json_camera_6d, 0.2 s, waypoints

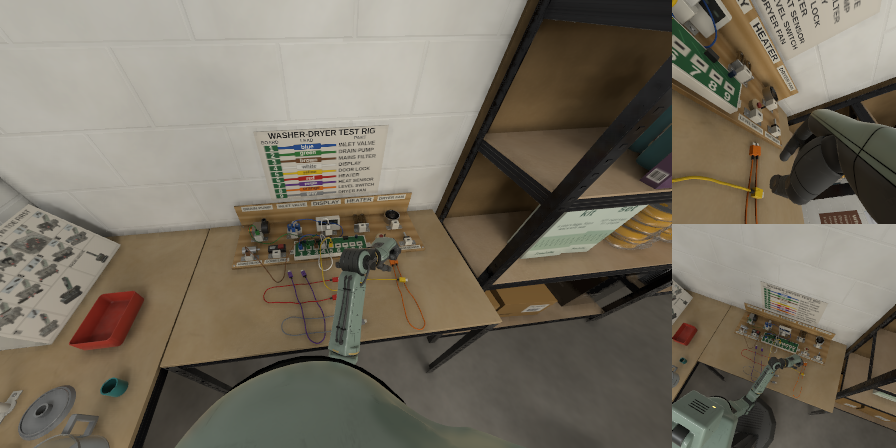R 200 143 839, 51 60 62, 35 -80 48, 14, tips 19 33 148, 20 79 150, 8 53 89, -13 48 79. Base. Head -17 46. Camera 1627, 0 -70 -72
{"arm": {"position": [0.200, 0.143, 0.839], "rotation": [-0.781, 0.030, 0.624, 0.354, -0.802, 0.481], "gripper": 0.014, "thumb": [0.019, 0.033, 0.148], "index": [0.020, 0.079, 0.150], "middle": [0.008, 0.053, 0.089], "ring": [-0.013, 0.048, 0.079]}, "base": [0.000, 0.000, 0.000], "head": [-0.296, 0.800]}

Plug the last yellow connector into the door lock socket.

{"arm": {"position": [0.232, 0.164, 0.844], "rotation": [-0.731, 0.308, 0.609, 0.197, -0.760, 0.620], "gripper": 0.014, "thumb": [0.019, 0.033, 0.149], "index": [0.020, 0.080, 0.150], "middle": [0.007, 0.053, 0.089], "ring": [-0.013, 0.048, 0.080]}, "base": [0.000, 0.000, 0.000], "head": [-0.296, 0.801]}
